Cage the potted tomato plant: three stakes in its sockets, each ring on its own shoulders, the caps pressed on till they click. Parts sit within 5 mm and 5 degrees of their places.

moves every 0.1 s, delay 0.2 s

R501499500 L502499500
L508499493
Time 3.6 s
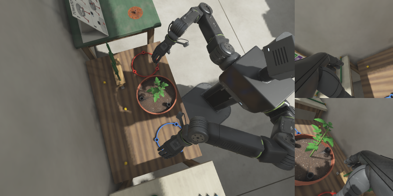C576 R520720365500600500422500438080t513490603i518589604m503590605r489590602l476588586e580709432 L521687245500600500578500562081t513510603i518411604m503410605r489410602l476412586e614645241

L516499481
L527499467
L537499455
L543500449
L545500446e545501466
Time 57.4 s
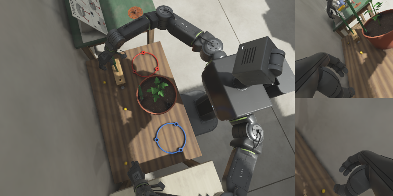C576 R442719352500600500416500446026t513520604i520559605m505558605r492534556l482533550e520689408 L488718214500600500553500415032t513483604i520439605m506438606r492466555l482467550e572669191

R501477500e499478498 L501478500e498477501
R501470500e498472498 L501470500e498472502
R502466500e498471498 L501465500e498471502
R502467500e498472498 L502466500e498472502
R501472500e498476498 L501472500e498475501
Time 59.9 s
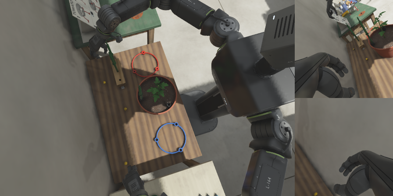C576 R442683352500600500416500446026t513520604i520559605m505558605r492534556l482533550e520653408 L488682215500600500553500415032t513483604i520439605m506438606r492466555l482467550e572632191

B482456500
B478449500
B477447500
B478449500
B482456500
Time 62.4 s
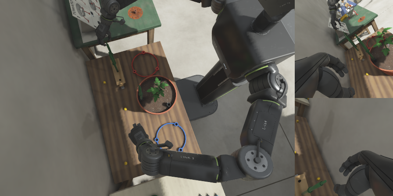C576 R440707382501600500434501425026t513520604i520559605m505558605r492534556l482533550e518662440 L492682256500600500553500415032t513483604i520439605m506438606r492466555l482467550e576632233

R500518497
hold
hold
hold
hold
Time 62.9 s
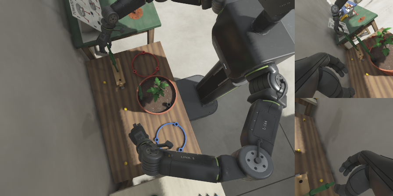C576 R439719379500600500439500421026t513520604i520559605m505558605r492534556l482533550e517669435 L492682256500600500553500415032t513483604i520439605m506438606r492466555l482467550e576632233

R502512500e498502496
R502524501
R502536501
R502541501t500503500i500498500m500498500
R501541501t500505500i500496500m500495500
R502537501t500505500
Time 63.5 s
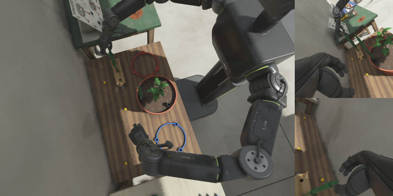C576 R439725379500600500439500421026t513520604i520559605m505558605r492534556l482533550e517670434 L492682256500600500553500415032t513483604i520439605m506438606r492466555l482467550e576632233

R502525501t500504500i500496500m500495500
R502513501t500504500i500496500m500495500
Rt500504500i500496500m500495500
Rt500504500i500496500m500495500
Rt500499500i500496500m500501500
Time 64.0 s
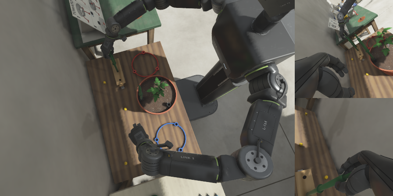C576 R439738379500600500439500421013t513526605i520553605m505552605r492534556l482533550e517677430 L492682256500600500553500415032t513483604i520439605m506438606r492466555l482467550e576632233

Ri500496500
Ri500495500m500501499
Ri500495500
R501490500t500501500i500495500
R501475500t500505499i500499499m500499500
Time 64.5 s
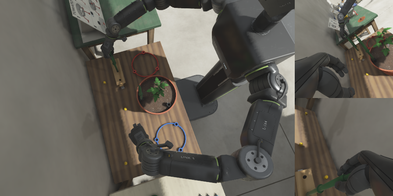C576 R439738379500600500439500421011t513526605i520547605m505551605r492534556l482533550e517677430 L492682256500600500553500415032t513483604i520439605m506438606r492466555l482467550e576632233

R501456500t500510498i499498499m500496499r500500498l500500499
R502441499t500510497i499498498m499495498l501500498
R505433494500499500500t501508498r500500497e496470511
R509431484500497500500t501506498i500497499m500497499l501500498
R515435471500494499500t500499502i501499501m501499502r500500502l500500502
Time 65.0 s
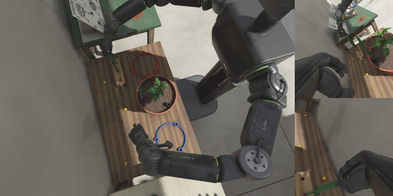C576 R439728379500600500438500421000t513533603i519543604m505548604r492534554l482533549e517672433 L492682256500600500553500415032t513483604i520439605m506438606r492466555l482467550e576632233

R519442460500492499500t500499502m500499502
R523447452500491499500t500501501m500498501
R525450449500491500500t500502500m500499500
R526453446500491500500t500505498i499497499m500498499
R527457445500491500500t501509496i498494498m500496498r500500498l500500498
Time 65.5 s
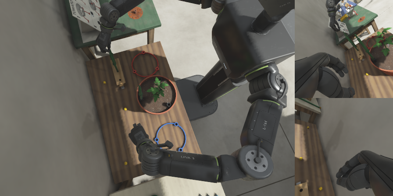C576 R444703368500600500445500417000t513534605i520543605m505545605r492533555l482533550e514662434 L492682256500600500553500415032t513483604i520439605m506438606r492466555l482467550e576632233

R529464441500490500500t501511496i498493498m500495498e486485468
R530472438500490500500t501502499i499498499m500499500r500500497e486485464
R531481435500490500500l500500498
R532488433500490500500t501503499i499498499r500500498
R533494433499490500500r499501498l500500498
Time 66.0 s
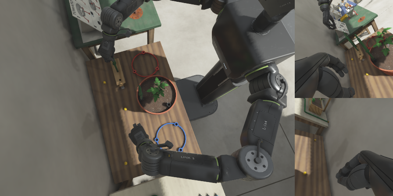C576 R455686345500600501456500410000t512536604i520541605m506543605r492534553l482533548e509656423 L492682256500600500553500415032t513483604i520439605m506438606r492466555l482467550e576632233

R534497433499490500500
R536499435499491500500
R540499437500491500500t501504499i501500500e497497451
R544499441500491500500e500497456
R549499444499490500500e501496457
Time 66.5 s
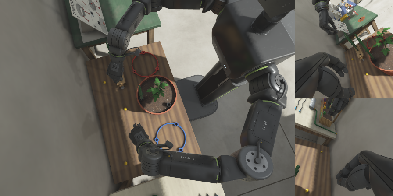C576 R467684317500600501469501405000t512535604i519540605m505543605r491534551l482533546e505654405 L492682256500600500553500415032t513483604i520439605m506438606r492466555l482467550e576633233

R555500450499490500500
R560500457499490500500m500499500
R565499468499490500500t501504499
R570499481499490500500
R573499495500490499500
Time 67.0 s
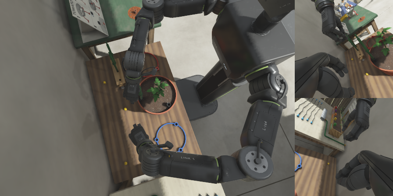C576 R485684296500600501480501402000t512535604i520540605m505544605r491534551l482533546e506653389 L492682256500600500553500415032t513483604i520439605m506438606r492466555l482467550e576632233

R573499508500490499500m500498499e499499505
R570499521500490499500t501504499e498501514
R566500534500491499500i499500500e497500523
R557504540500492499500e498506525
R547512540500494499500e499509525
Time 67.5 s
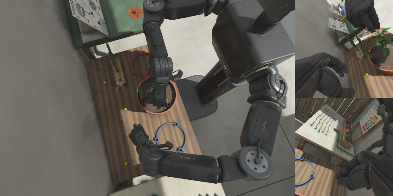C576 R515684291499600500495500400000t512535604i520540605m506543605r491534551l482533546e506653388 L492682256500600500553500415032t513483604i520439605m506438606r492466555l482467550e576633233

R533514531501496499500
R520510519
R509505510
hold
hold
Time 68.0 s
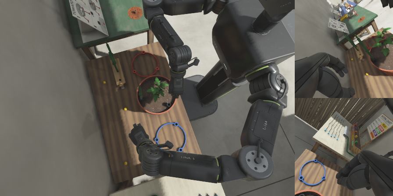C576 R533687304500600500503500400000t512535604i520541605m506543605r491534551l482533546e505656396 L492682256500600500553500415032t513483604i520439605m506438606r492466555l482467550e576632233

Rt501505498i500498499
hold
Ri500499499
R500500502t501504499
hold
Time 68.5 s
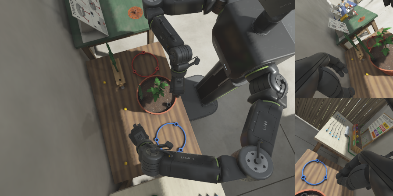C576 R534688305500600501503501400000t512535604i520540605m506543605r491534551l482533546e505656397 L492682256500600500553500415032t513483604i520439605m506438606r492466555l482467550e576632233

R500500502
hold
R501500502i500501500
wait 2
R488499512499502500500t501503499i501502501m500500499r500500501l500500501
R475498522499505500500t500495500i502509502m500506501r500500502
R461499534499508500500t500487500i501517501m501513500r500499503l500500501
R453501540499510500500t500485500i500514500m500514500r500499503l500500501
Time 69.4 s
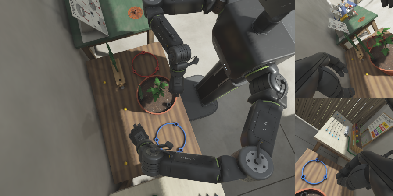C576 R532688307500600500502500400000t512535604i520541605m506544605r491534551l482533546e505656398 L492682256500600500553500415032t513483604i520439605m506438606r492466555l482467550e576632233

R448503543500511501500i500513500l500500501
R447505544500511501500t501495500i499506499r500500502l501500501
R446505544500511501500l501500501
R447505544500511500500l500500501
R447507544501511500500l500500501
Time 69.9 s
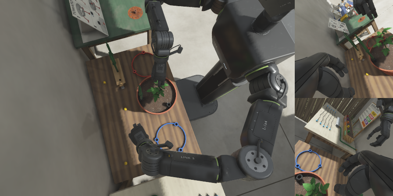C576 R512689322500600499489499401025t512520604i520558606m506558605r491533555l482533548e508658417 L492682256500600500553500415032t513483604i520439605m506438606r492466555l482467550e576632233

R447508544501512500500l500500501e514500534
R447511543500512500500e513499528
R447513543500512501500
R448516543500511501500l501500501
R449518543501511501500
